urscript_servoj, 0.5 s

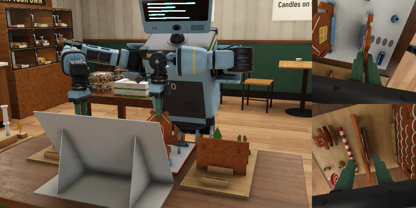R joints 142 60 -122 110 -80 77 -45, 472 -331 120, 0 0 -100, 100 0 0, 36. L joints 126 20 -93 99 100 -88 -10, 468 38 169, 0 -1 -100, -100 -3 0, 6. Torso joints 418. Base. Camera 1628 480 515, -90 -35 -24, -36 93 -1
servoj([2.4753, 1.0387, -2.1245, 1.9136, -1.4041, 1.3496, -0.7769]) # right
rq_move(172) # right
servoj([2.2069, 0.3408, -1.6295, 1.7215, 1.7504, -1.5415, -0.1668]) # left
rq_move(241) # left
set_torso([0.418])
set_base([0.000, 0.000, 0.0000])

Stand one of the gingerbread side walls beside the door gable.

servoj([2.4300, 1.0355, -2.1335, 1.9075, -1.4303, 1.3160, -0.7798]) # right
rq_move(179) # right
servoj([2.2036, 0.3414, -1.6312, 1.7223, 1.7501, -1.5426, -0.1711]) # left
rq_move(255) # left
set_base([0.000, 0.000, -0.0001])
